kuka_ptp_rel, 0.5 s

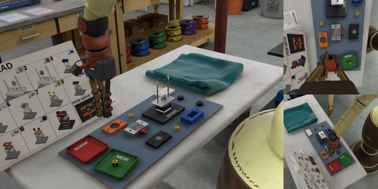R joints 6 26 33 86 -1 35 91, 615 -63 126, 0 -1 -100, -99 11 0, 14. Torso joints 248. Camera 4 551 631, 53 -70 -47, -81 -58 -6

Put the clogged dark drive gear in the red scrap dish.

PTP_REL {A1 -6.28, A2 7.01, A3 0.82, A4 -4.85, A5 -0.12, A6 -3.01, A7 6.38}
GRIP(9.1)
